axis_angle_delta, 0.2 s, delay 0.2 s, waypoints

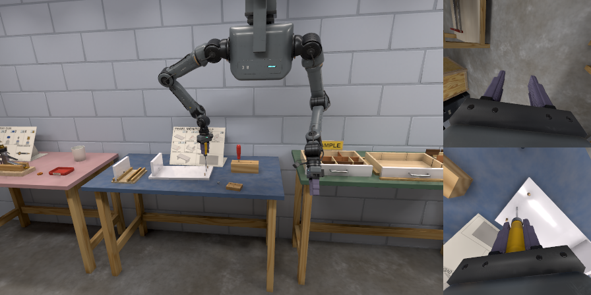R -105 -375 166, 0 0 -100, 84 -54 0, 27. L 317 284 132, 50 4 -86, -86 -9 -50, 50. Base. Camera 1477 96 748, -92 -21 -32, -21 98 -4

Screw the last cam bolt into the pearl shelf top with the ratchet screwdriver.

right position: 0.1 0.0 -0.6; rotation: 0.00 0.00 -1.00 3.5; gripper: 0.0
left position: 0.0 0.1 0.1; rotation: 0.08 -0.33 -0.94 0.2
base: 0.0 0.0 0.0
